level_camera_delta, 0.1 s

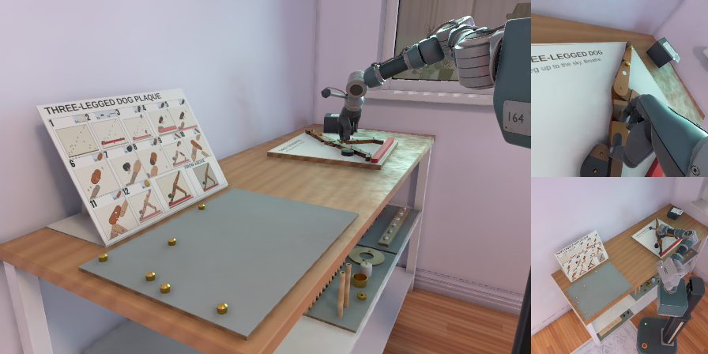R 286 320 1408, 1 98 -18, -4 18 98, 11, tips 18 28 107, 18 66 108, 7 44 74, -10 41 66, -22 38 59. Base. Camera 368, 0 31 95, 100 0 0

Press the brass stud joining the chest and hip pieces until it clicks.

R501507500500500500499t500500500i500500500m500500500r500500500l501500500 B500500500
